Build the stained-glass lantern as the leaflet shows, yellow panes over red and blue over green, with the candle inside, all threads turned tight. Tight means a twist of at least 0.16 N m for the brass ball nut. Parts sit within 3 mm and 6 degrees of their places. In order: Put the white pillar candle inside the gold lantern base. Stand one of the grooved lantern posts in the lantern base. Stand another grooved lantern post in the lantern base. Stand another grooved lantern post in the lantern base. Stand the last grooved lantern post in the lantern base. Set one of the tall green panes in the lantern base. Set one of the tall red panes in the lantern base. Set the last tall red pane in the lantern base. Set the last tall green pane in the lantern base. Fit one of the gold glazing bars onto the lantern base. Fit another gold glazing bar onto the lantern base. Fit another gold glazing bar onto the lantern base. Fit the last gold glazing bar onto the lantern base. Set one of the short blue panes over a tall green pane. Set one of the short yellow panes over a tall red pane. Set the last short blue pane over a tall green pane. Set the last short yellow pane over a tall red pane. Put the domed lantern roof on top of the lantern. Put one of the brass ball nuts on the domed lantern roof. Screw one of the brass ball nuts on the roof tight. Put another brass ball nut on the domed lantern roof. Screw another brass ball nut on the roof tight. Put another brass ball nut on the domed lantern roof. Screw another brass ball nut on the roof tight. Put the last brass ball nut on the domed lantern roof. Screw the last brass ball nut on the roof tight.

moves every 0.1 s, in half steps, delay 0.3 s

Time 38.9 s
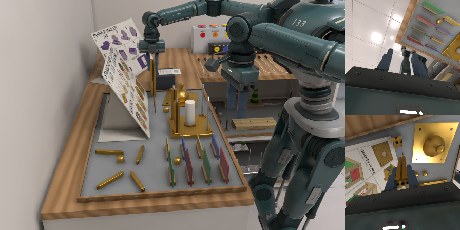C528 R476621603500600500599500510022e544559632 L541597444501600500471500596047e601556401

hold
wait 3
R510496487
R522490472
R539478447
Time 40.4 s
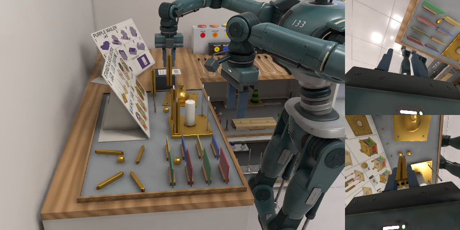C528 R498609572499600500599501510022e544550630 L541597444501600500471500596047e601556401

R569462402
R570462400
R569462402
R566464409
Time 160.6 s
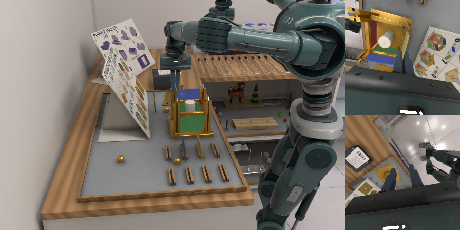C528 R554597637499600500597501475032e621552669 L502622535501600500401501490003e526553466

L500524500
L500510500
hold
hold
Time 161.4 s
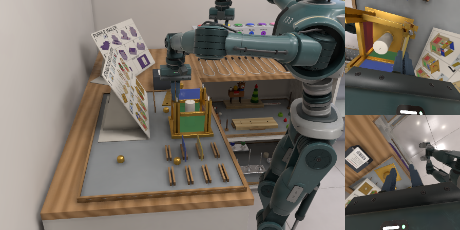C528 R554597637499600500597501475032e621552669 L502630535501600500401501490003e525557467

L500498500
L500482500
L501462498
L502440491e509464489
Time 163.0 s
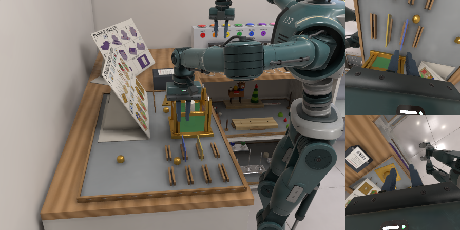C528 R554596637499600500597501475032e621553669 L509635497501600501401501490018e540558433

hold
hold
hold
hold
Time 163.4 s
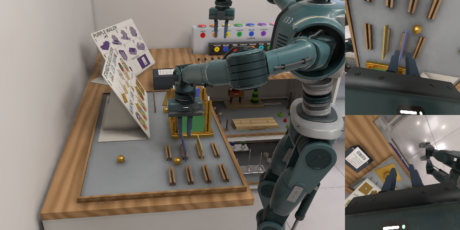C528 R554597637499600500597501475032e621553669 L510644492501600500401501490018e542562430

L499510502
L499524502
L498540499
L498546499
L500542500
L500530500
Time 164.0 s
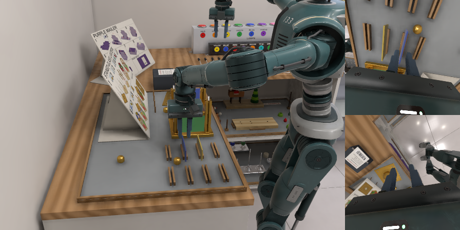C528 R554597637499600500597501475032e621553669 L510647493501600500401501489018e541564431

L500516500
hold
hold
hold
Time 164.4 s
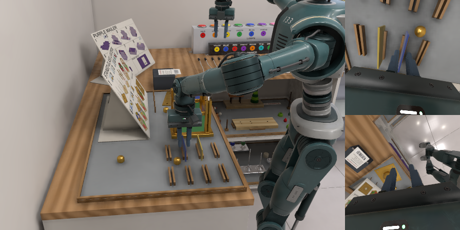C528 R554597637499600500597501475032e621553669 L510655492501600500401501490018e540567433

L500500500500500500482
hold
hold
hold
hold
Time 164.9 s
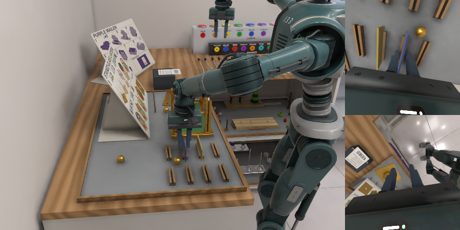C528 R554597637499600500597501475032e621553669 L510655492501600500401501490010e540567433

hold
L500490500
L500474500
L500450500e507476495
L500424500e513466487
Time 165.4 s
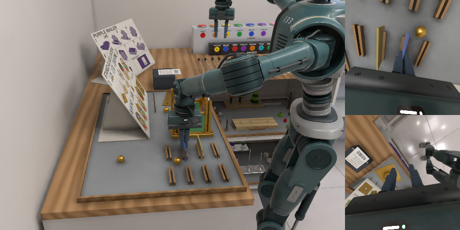C528 R554597637499600500597501475032e621553669 L510655492501600500401501489003e540567433

L500418500
L502436501
L500466500
L500486500
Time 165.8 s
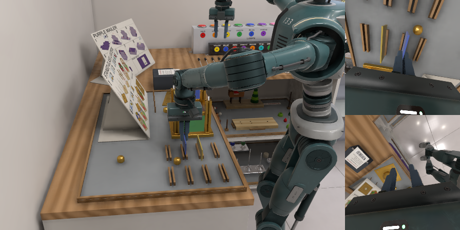C528 R554597637499600500597501475032e621553669 L510645492500600500401501490003e542563431

hold
hold
L502486507500486500500
L503470515500468500500
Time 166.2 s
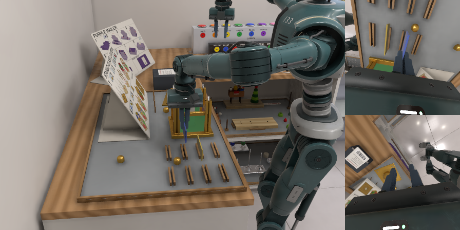C528 R554597637499600500597501475032e621553669 L510636493501600500401501490003e543560429

L506444528500442500500
L509422540500420500500e488464521
L513406551500404500500e486452527
L517406556498398499500e482448539
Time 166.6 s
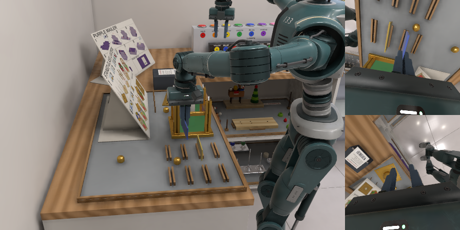C528 R554597637499600500597501475032e621553669 L510632495501600500404501474003e543558430

L518418565498396499500e479450547
L519434570500396500500e478454554
L520462572502408501500e478464554
L518492568502426501500e478476554
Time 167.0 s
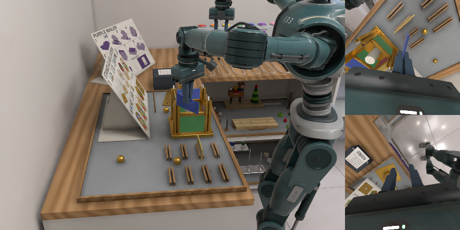C528 R554597637499600500597501475032e621552669 L513615504501600500436500424003e540550435

L513526551501448498500
L509550530501468498500
L503554512500486500500
L502544504
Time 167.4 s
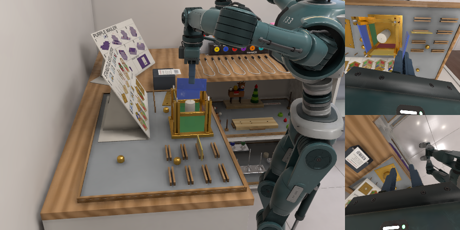C528 R554597637499600500597501475032e621553669 L517606519500600500496500400003e535542447

L502524501
L501508498
hold
hold
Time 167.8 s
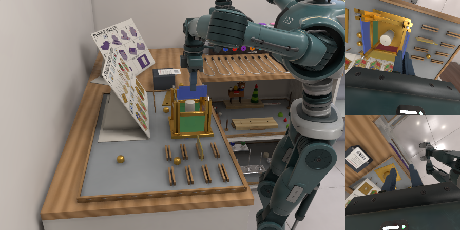C528 R554596637499600500597501475032e621553669 L518616523501600499511499401003e532545452

hold
L499502502
L499504502
L500506500
L500508500
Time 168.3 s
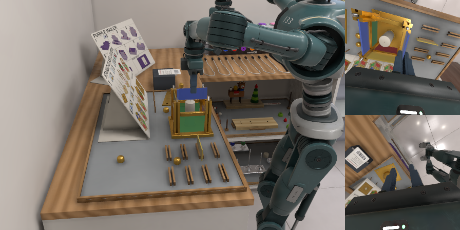C528 R554597637499600500597501475032e621553669 L518617523501600499510499401003e532546452

L500510500
L500510500
hold
hold
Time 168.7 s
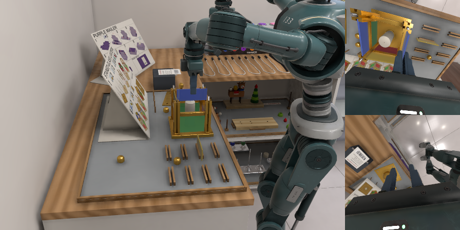C528 R554597637499600500597501475032e621553669 L518619523501600499510499401003e532546452

L500500500
hold
L500502500
L500512500
L500526500
L500538500
